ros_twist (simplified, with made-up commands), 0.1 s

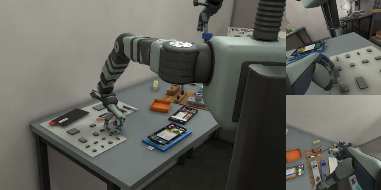R 562 12 402, 0 0 -100, 100 0 0, 81, tips 13 -10 103, 18 89 104, 3 90 105, -11 90 102. L 384 389 11, -45 28 -85, 49 87 3, 10, tips 14 -23 90, 15 -55 91, 5 -36 62, -9 -34 55. Base. Camera -673 388 618, 92 -10 -38, -9 -99 5

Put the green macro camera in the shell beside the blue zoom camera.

right_twist: {linear: {x: 0.000, y: 0.000, z: 0.000}, angular: {x: 0.00, y: 0.00, z: 0.00}}
right_gripper: {position: 0.081}
right_thumb: {thumb_x: 0.000, thumb_y: 0.000, thumb_z: 0.000}
right_index: {index_x: 0.000, index_y: 0.000, index_z: 0.000}
right_middle: {middle_x: 0.000, middle_y: 0.000, middle_z: 0.000}
right_ring: {ring_x: 0.000, ring_y: 0.000, ring_z: 0.000}
left_twist: {linear: {x: 0.000, y: 0.000, z: 0.000}, angular: {x: 0.00, y: 0.00, z: 0.00}}
left_gripper: {position: 0.007}
left_thumb: {thumb_x: -0.002, thumb_y: -0.032, thumb_z: 0.002}
left_index: {index_x: 0.001, index_y: 0.029, index_z: -0.001}
left_middle: {middle_x: 0.000, middle_y: 0.000, middle_z: 0.000}
left_ring: {ring_x: 0.000, ring_y: 0.000, ring_z: 0.000}
cmd_vel: {linear: {x: 0.000, y: 0.000}, angular: {z: 0.00}}
